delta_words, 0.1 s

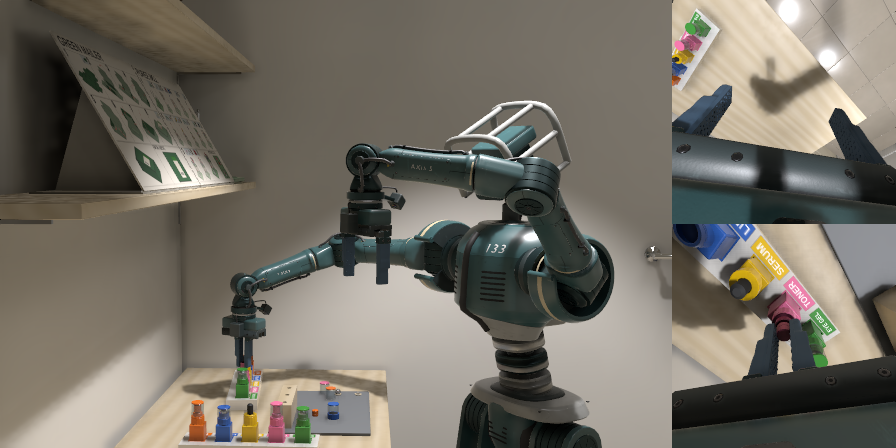R -246 521 2059, -1 100 1, 90 1 -44, 14. L 54 196 1433, 0 100 0, 48 0 -88, 110. Base. Camera 1485, 0 7 100, 100 0 0

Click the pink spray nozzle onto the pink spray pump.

R down 3 away 1 tipright 1 close 14 L left 2 away 1 tipaway 0 B500500500
